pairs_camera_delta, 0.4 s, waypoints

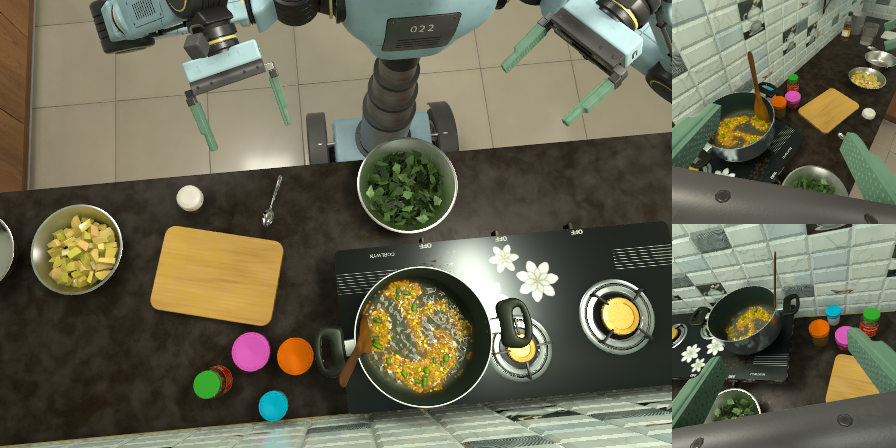R -134 -145 800, 31 90 31, -94 33 -2, 110. L 288 -190 730, -67 68 29, -56 -73 39, 110. Camera 1276, -1 -21 -98

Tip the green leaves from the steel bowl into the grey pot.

R: position x=+58 y=+111 z=+98 rotation rx=+10.5 ry=+1.6 rz=-2.5 | L: position x=+0 y=+0 z=+0
